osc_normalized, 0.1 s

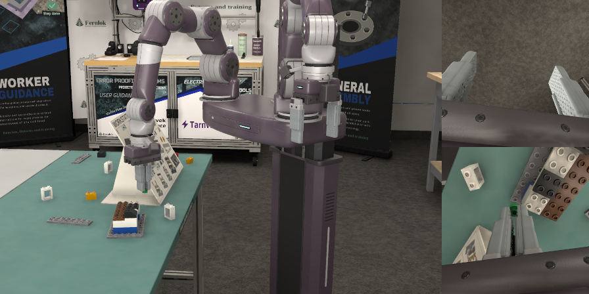R 390 -93 862, 0 -1 -100, 100 9 0, 8. L 219 419 1089, 0 1 -100, -100 2 0, 94. Base. Camera 1060 1276 1360, -55 -80 -25, -82 57 0

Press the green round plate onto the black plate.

[0.068, 0.049, -0.018, -0.006, -0.002, -0.039, 1.00, 0.002, 0.002, -0.001, 0.000, 0.000, 0.000, -1.00, 0.000, 0.000, 0.000]
